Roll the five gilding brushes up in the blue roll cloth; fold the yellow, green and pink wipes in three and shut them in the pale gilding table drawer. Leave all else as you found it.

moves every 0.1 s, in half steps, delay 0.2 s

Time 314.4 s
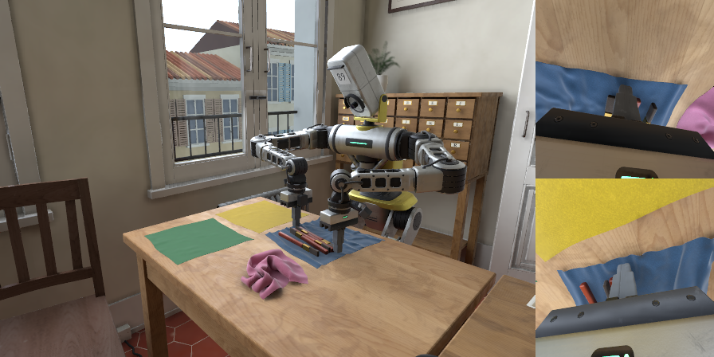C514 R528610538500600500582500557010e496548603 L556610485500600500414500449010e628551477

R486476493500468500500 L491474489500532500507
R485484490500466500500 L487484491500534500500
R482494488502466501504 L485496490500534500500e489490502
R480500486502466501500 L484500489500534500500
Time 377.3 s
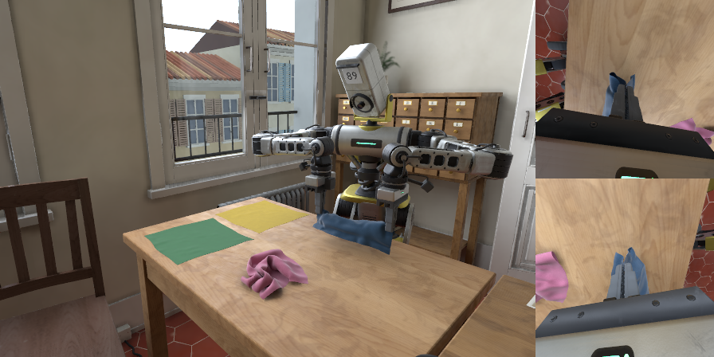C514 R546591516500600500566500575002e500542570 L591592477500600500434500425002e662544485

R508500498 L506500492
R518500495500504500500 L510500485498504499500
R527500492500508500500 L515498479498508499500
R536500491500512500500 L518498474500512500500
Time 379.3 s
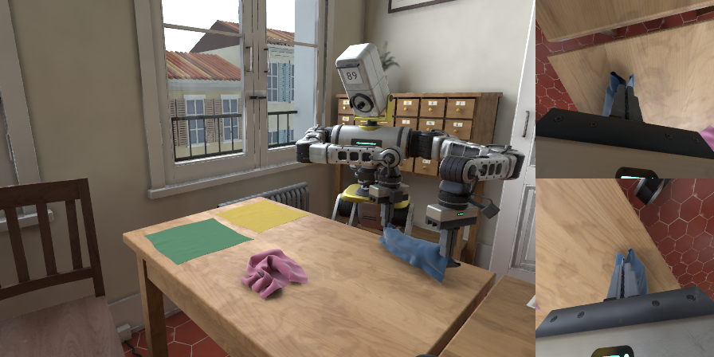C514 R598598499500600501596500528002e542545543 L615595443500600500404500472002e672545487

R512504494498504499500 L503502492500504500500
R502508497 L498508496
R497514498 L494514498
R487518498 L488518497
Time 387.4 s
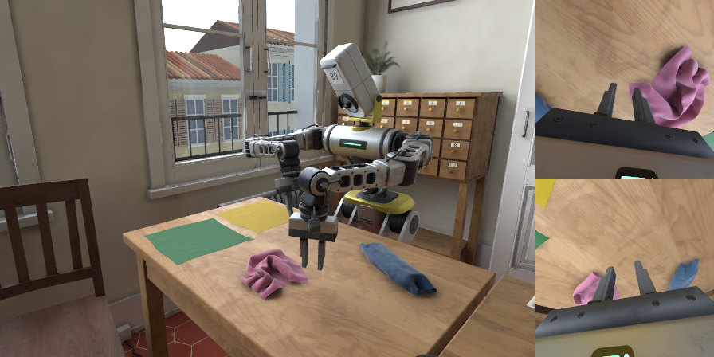C514 R527592512516595472594494533033e490549594 L530601443500600500407500538028e594547477

R475492526480476494500 L487512515500522500500
R475492526480476494500 L489514516500520500500
R475494526480476494500 L489516516500520500500
R476494525481478492503 L489520516500520500500
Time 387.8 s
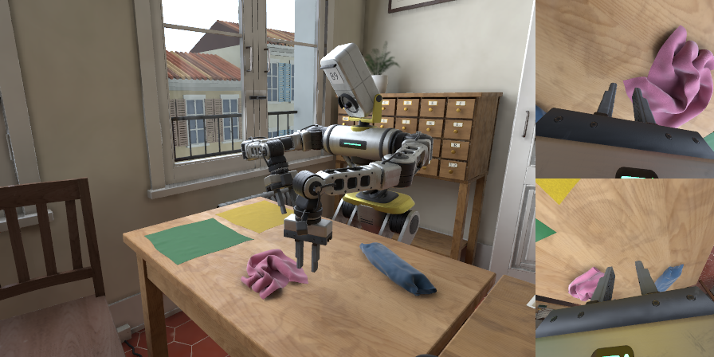C514 R521591518527588462586495551036e486553608 L527604446500600500415500552028e592548478

R477492523483480493500e497510547 L491526513500514500500
R479494520485482494500e498504542 L493532510
R484496516488486497500e500506529 L495530507
R490498510492490497500 L498522503
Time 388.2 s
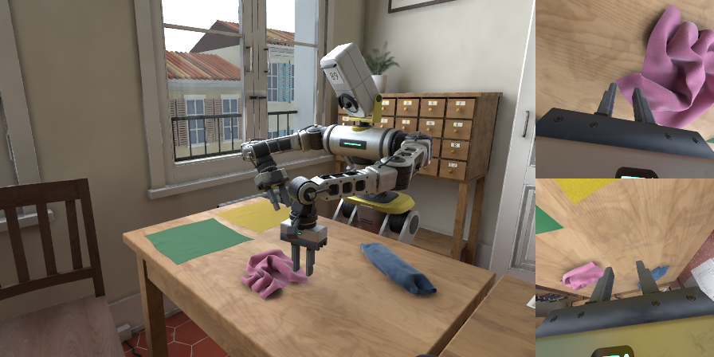C514 R516589523538581456577499564039e486556619 L525610449500600500421500561028e591551479

R495498507 L500510500
L500504500
R500500500
hold
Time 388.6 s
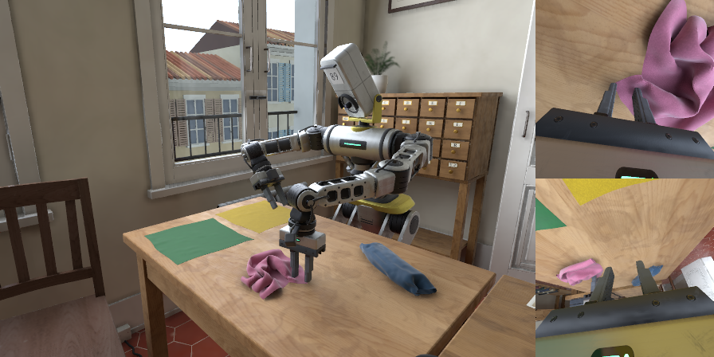C514 R514589525541579455574500567039e486557621 L525613450500600500421500561028e590553480

hold
hold
hold
L501500498
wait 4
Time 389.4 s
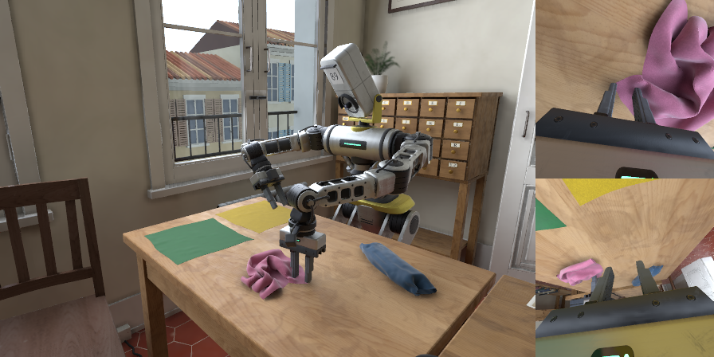C514 R514589525541579455574500567039e486557621 L525613450500600500421500561028e590553480

L500504500
hold
L500504500
L502504501500502500497
L504504498
L505504496500500500492
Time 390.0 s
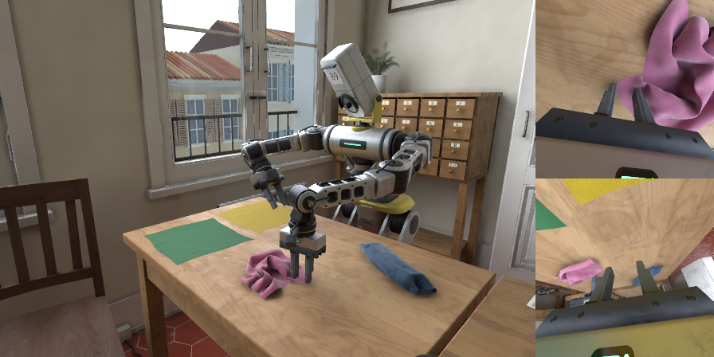C514 R514589525541579455574500567039e486557621 L525614450500600500421500561028e591553480

L505504496
L505506496500500500490
L505506496
L507506497501500498493
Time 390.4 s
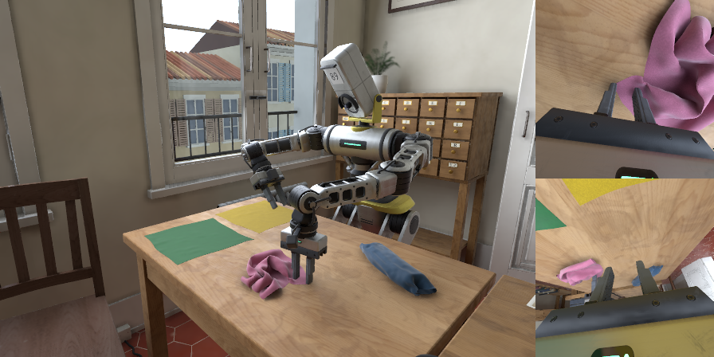C514 R514589525541579455574500567039e486557621 L526614449499600500421500561026e592553479

L509506494
L509506494499500497494
L508506496498500499494
L505508496
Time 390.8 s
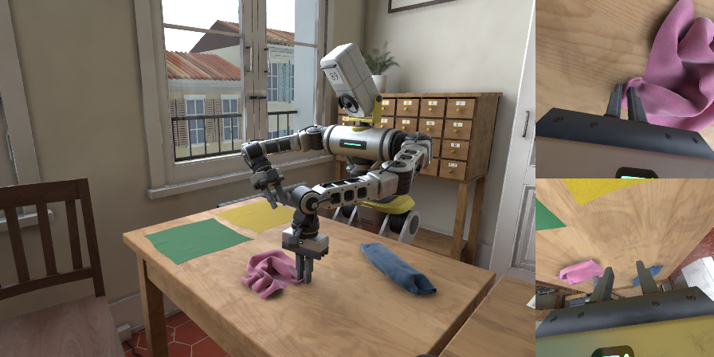C514 R514589525541579455574500567039e486557621 L527614448500600500421500561002e592553479

hold
L503506499
hold
hold
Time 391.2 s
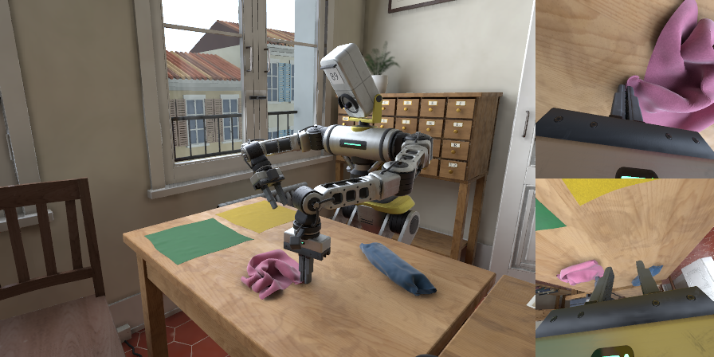C514 R514589525541579455574500567039e486557621 L527614448499600500421500561002e593553478

L503494502501498498500
L504478505501494498500
L502460508501490498500
L504454512501488498500
L504454515500484500500
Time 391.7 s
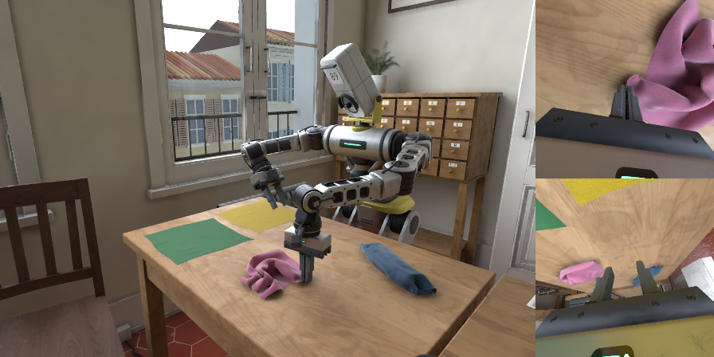C514 R514589525541579455574500567039e486557621 L528611449500600500419500559002e594551477

L505458518500480500500
L505460518500480500500
L505462518500482500500
L504470515500484500500
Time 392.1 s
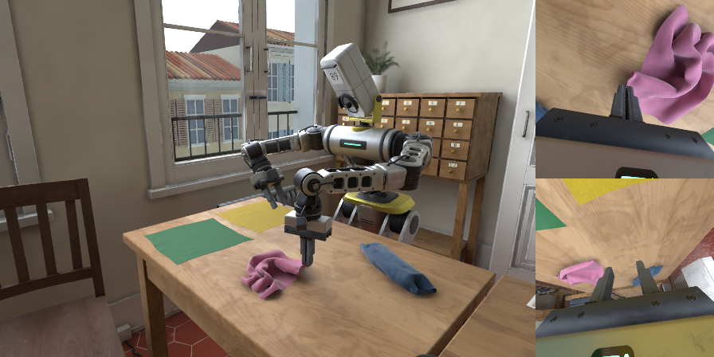C514 R514589525541579455574500567039e486557621 L529601452500600500412500548002e597548475

L503480509500488500500
hold
L499498502
hold
